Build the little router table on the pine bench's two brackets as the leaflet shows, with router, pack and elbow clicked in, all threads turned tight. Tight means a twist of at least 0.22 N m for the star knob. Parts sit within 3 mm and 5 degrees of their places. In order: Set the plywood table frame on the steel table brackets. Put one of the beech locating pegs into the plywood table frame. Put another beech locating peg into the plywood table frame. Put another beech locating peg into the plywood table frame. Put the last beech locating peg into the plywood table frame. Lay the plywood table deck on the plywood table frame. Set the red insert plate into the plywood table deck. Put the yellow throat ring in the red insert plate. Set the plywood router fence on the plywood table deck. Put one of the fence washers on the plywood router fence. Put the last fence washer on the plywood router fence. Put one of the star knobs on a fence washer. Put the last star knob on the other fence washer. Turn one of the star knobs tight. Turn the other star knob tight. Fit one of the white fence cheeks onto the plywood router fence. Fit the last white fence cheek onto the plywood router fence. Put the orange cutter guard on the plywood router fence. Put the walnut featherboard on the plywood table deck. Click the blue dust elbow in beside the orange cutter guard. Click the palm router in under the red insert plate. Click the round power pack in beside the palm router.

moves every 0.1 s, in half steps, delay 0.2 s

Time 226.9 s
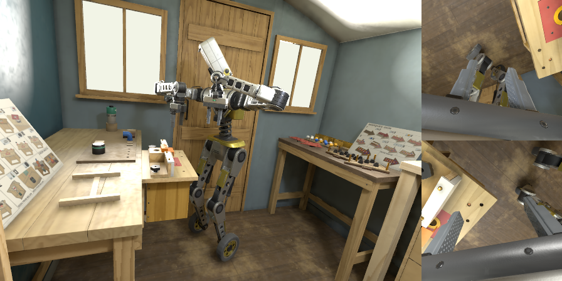C514 R462557550498600500533501594088e423508610 L513542505499600500405499532042e581505490

B450501496
B459500496
B470500497
B482500498
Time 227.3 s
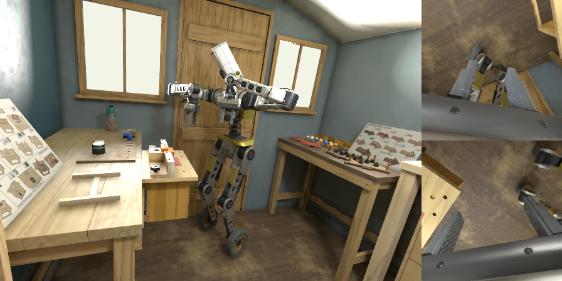C514 R478557565498600500535501594088e440508626 L529542520499600500406499534042e597505503

B493500500
B500500506
B503500516
B504500527
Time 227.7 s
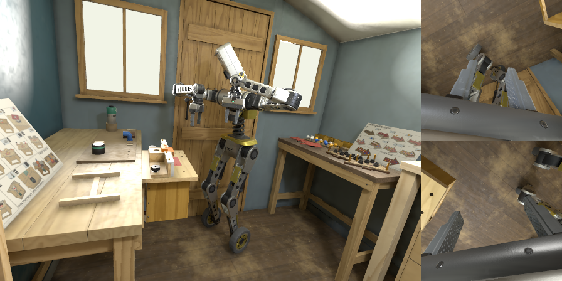C514 R482557568498600500535501594088e443508628 L532542523499600500406499534042e601505507

R503500499 B504500537
L503500499 B505500546
B506500554
B507501562
